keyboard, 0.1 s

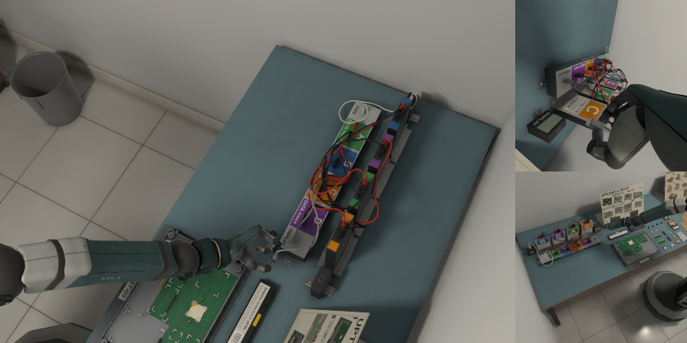R -46 1261 412, 77 55 -32, 37 2 93, 4, tips 18 32 107, 18 59 109, 6 44 64. Base. Camera 1431, -7 89 45, 100 7 0

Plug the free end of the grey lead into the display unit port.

> d18 f9 s1 i1 l1 x4 thumb 0 1 0 index 0 -1 0
